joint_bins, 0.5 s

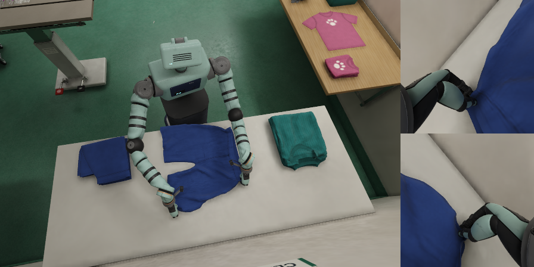R joints 76 47 -56 54 73 -65 54, 731 -297 14, -1 0 -100, 99 -15 -2, 0, tips 13 31 105, 18 41 105, 2 41 106. L joints 69 12 -6 54 40 -84 30, 723 120 14, -2 0 -100, -98 21 2, 1, tips 12 -27 105, 17 -41 105, 3 -40 106. Torso joints 170. Base. Camera 773 -165 1147, -35 14 -93, 37 93 0

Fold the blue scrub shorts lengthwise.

126 144 130 162 126 112 153 0 128 128 128 128 128 128 127 127 127 120 128 132 155 131 107 138 0 128 128 128 128 128 128 128 128 128 128 128 128 128
